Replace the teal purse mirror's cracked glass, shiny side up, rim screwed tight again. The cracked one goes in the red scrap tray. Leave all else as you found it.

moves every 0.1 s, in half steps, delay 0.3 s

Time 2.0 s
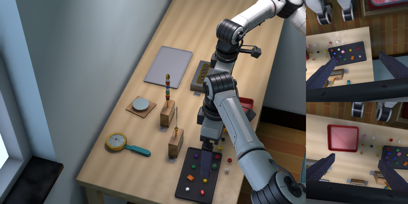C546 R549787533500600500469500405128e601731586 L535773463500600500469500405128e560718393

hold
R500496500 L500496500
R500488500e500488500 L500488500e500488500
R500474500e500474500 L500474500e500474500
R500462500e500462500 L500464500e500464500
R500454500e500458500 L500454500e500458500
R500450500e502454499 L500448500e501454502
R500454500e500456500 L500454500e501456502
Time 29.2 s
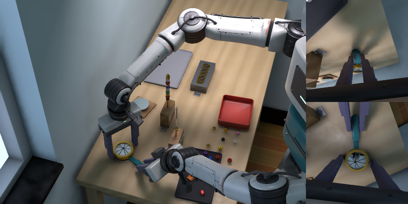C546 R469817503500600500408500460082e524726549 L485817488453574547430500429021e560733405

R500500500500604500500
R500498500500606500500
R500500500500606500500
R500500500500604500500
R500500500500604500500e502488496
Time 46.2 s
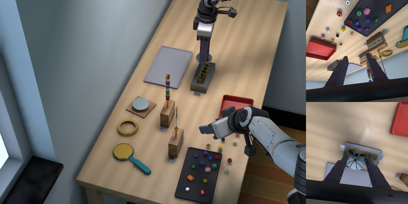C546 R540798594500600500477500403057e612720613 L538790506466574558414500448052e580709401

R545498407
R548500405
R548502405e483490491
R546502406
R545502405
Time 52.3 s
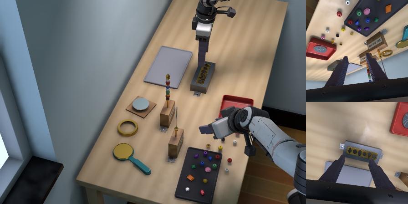C546 R537798595500600500479500402070e610720612 L537790505465574557415500448052e579709401

B551503554
B551502555
L502500499 B545502548
B534501536
L501498502 B517501519
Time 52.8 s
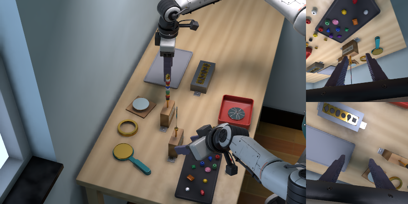C546 R497798568500600500496500400070e566720598 L512790480456574551425500434052e572709385

R505498504
hold
L502498503
hold
hold
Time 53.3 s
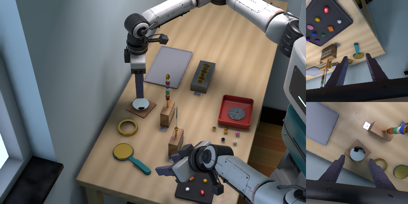C546 R483798556500600500502500400070e549720590 L504790469453574548429500429052e570709378

hold
hold
hold
R499506496
R497514492
R497528492
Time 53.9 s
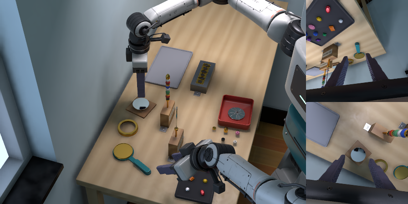C546 R483798556500600500502500400070e549720590 L504790469453574548429500429052e570709378

R498538494
R499540496
R499534498
R500524500
R500514500500500500500
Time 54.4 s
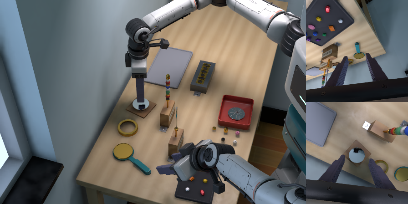C546 R482805554500600500503500400070e547722588 L504790469453574548429500429052e570709378

hold
hold
hold
hold
hold
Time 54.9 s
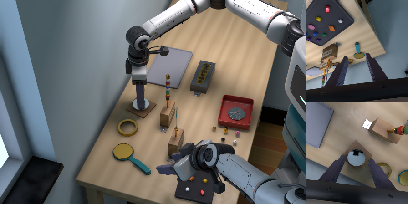C546 R482809554500600500502500400070e547723588 L504790469453574548429500429052e570709378

R498510501
R497520502
R497526502
R498528501
R500522500
R500514500
hold
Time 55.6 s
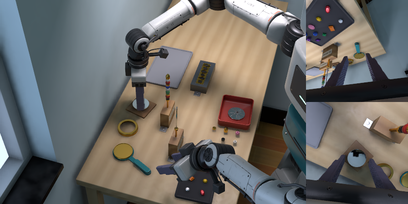C546 R481813555500600500502500400070e546724587 L504790469453574548429500429052e570709378

R500502500
R500500500
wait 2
R500500500500500500460
R500500500500500500460
R500500500500500500460
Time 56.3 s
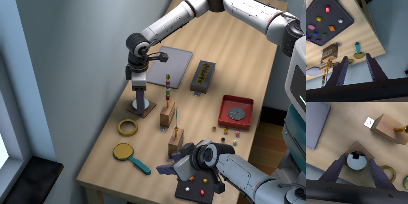C546 R482816555500600500502500400070e545725587 L504790469453574548429500429052e570709378

hold
R500500500500500500460
R500500500500500500490
R500500500500500500490
R500500500500500500490
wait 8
R500488500
R500472500
R498446494
R496428485
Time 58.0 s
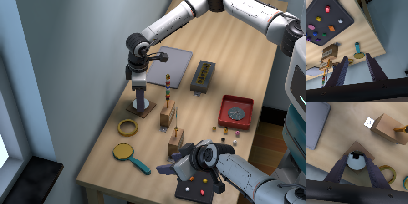C546 R482816555500600500502500400057e545725587 L504790469453574548429500429052e570709378

R488428459500496500500
R483440432502490499500e469472466
R477466412502488499500
R474488401500488500500
R475500398500486500500
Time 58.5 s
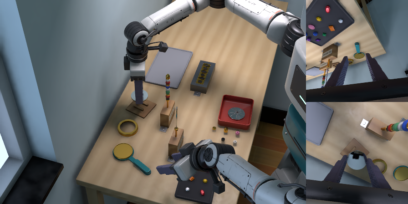C546 R480800548500600500505500400057e543720584 L504790469453574548429500429052e570709378

R475502398500486500500
R473502397498488501500
R473506400498488501500
R477524414498488501500
R483544435498488501500
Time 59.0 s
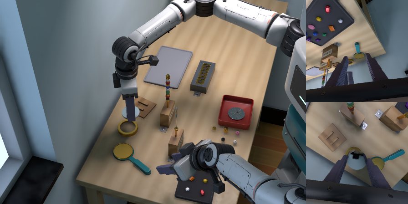C546 R473797521501600501517501401057e530719565 L504790469453574547429500429052e570709378

R489552460498490501500
R495548481498494501500e493516478
R498536494500496500500
R499520498
R500510500500498500500
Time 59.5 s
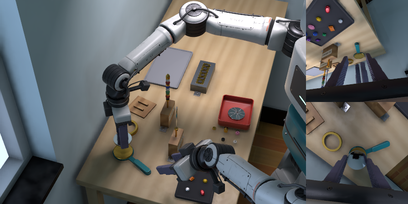C546 R469807503501600500527500404057e524724551 L504790469453574547429500429052e570709378

hold
hold
hold
hold
R500506503
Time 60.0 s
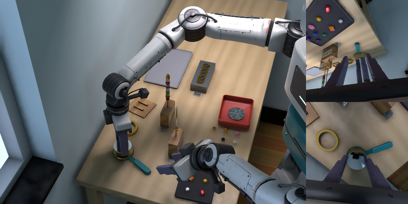C546 R468811503501600500529500404057e524725550 L504790469453574548429500429052e570709378

R500512503
R500518503
R498520501
R500516500
R500510500
R500506500
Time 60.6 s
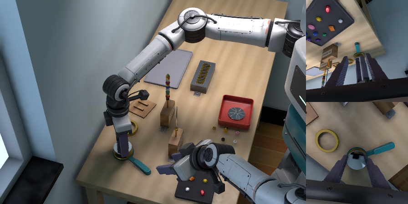C546 R468815503501600500529500404057e524727549 L504790469453574548429500429052e570709378

hold
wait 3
R502498499
hold
R500502500
R500506500
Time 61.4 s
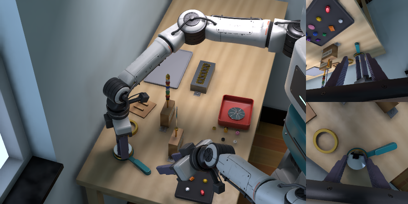C546 R468816503501600500529500404057e524727549 L504790469453574548429500429052e570709378

hold
R500504500
hold
hold
hold
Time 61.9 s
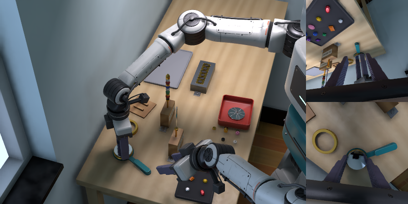C546 R468817503501600500529500404057e524728549 L504790469453574548429500429052e570709378

hold
hold
R500500500500500500525
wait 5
R500494500 L495502504
R500482500 L487508513
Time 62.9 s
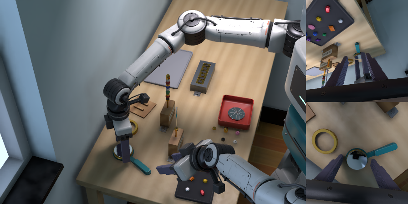C546 R468817503501600500529500404082e524728549 L504790469453574548429500429052e570709378

R502474519500508500500 L472516526
R505472549500520500500 L456524541
R507480575500530500500 L451528548
R509492584500536500500 L456524544
R510500578500536500500 L466518531
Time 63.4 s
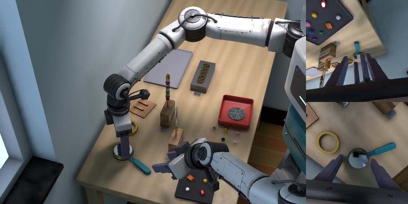C546 R469812508500600500522500402082e525725554 L498794474453574548429500429052e566712385

R507500565500530500500 L477512520
R505500546500522500500 L487506510
R502502529502514499500 L495502504500498500500
R502502516502506499500 L500500500
R502500506
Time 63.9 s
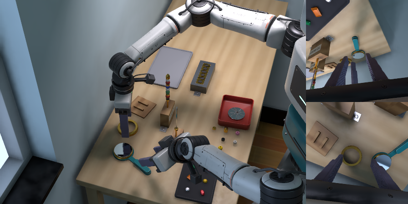C546 R471811527500600500493499400082e531724568 L490798482453574547429500429052e561717394

R498500501500500500500
R499500498
hold
hold
hold
